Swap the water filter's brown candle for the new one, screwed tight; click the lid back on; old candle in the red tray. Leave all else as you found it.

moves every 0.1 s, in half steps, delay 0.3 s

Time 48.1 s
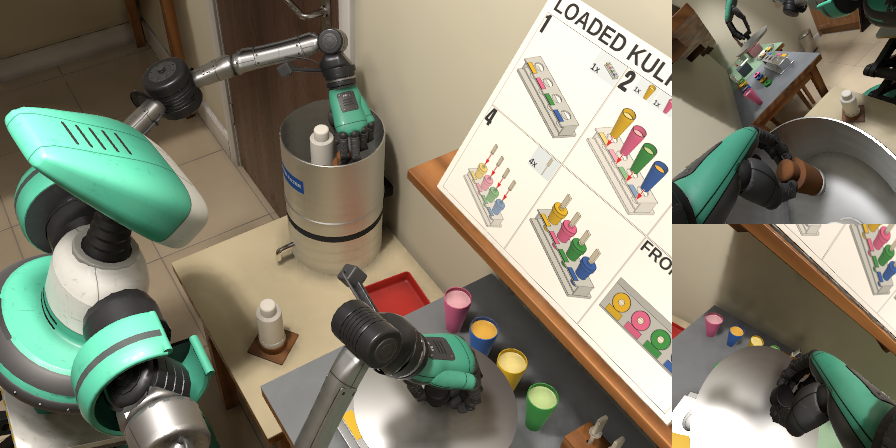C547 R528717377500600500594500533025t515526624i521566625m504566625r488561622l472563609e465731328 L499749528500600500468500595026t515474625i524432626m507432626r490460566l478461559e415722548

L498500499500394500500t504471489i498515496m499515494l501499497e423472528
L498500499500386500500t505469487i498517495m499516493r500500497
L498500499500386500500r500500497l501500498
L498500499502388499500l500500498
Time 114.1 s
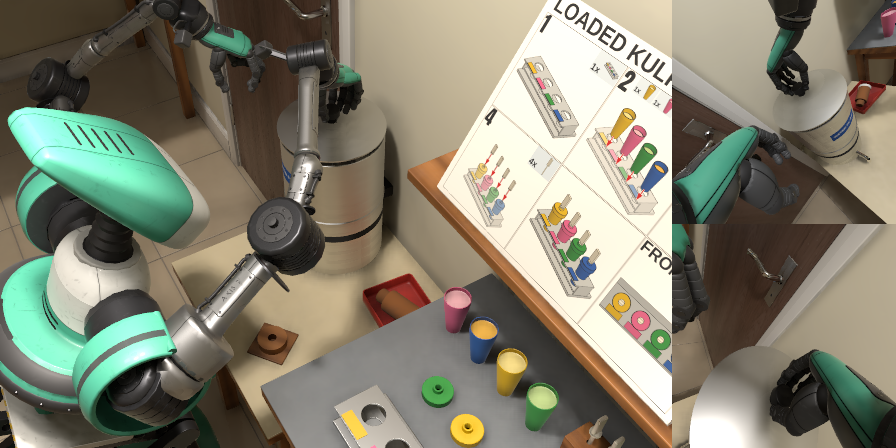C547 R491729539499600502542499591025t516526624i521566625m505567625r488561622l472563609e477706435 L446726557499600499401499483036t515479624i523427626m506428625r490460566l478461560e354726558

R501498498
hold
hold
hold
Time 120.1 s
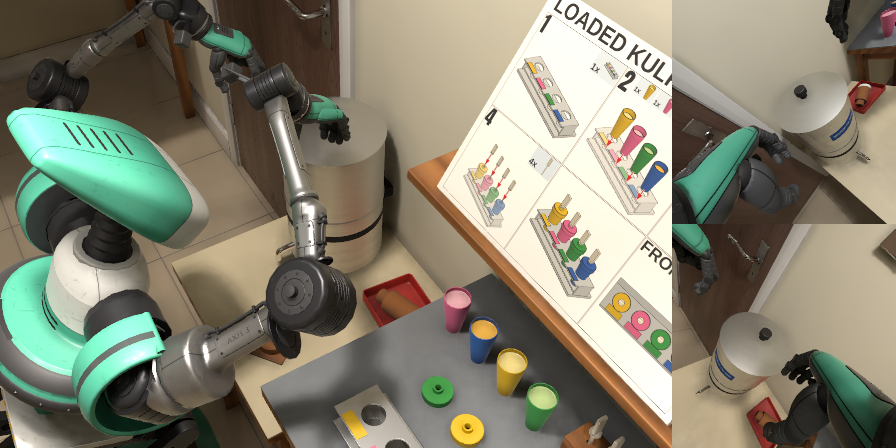C547 R484717497500600499559501580071t515504624i521589626m504590625r488590622l472592608e488697399 L446726556499600499401499483036t515479624i523427626m506428625r490460566l478461560e354726558

hold
hold
hold
hold
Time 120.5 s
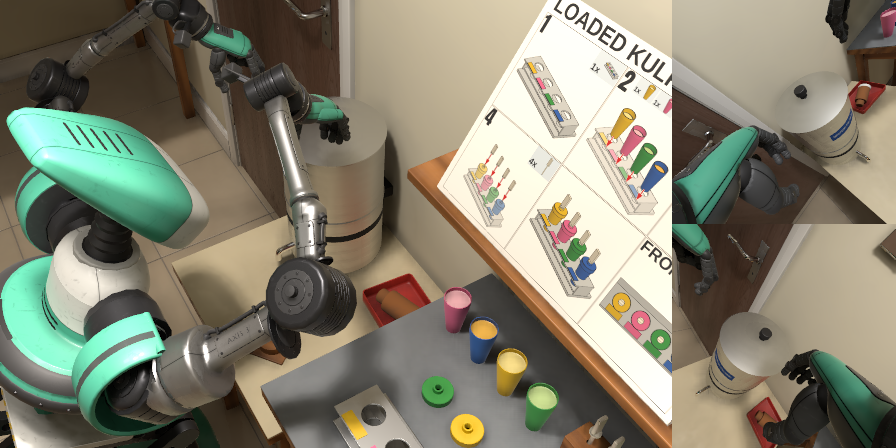C547 R484717497500600499559501580071t515504624i521589626m504590625r488590622l472592608e488697399 L446726556499600499401499483036t515479624i523427626m506428625r490460566l478461560e354726558

done
